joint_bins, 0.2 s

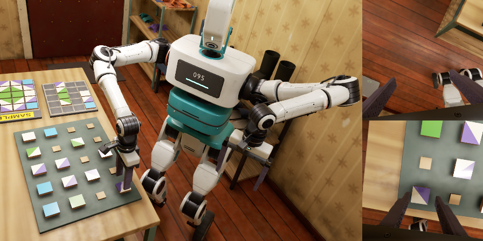R joints 98 15 -111 79 -78 73 90, 509 -63 62, 0 0 -100, -49 -87 1, 60. L joints -23 127 29 118 -60 76 -139, 374 304 215, 0 0 -100, 0 -100 0, 128. Torso joints 324. Base. Camera 1168 379 971, -74 -30 -60, -49 86 17

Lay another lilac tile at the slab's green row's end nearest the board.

127 124 128 124 128 128 130 119 128 128 128 128 128 128 128 255 128 128 128 128
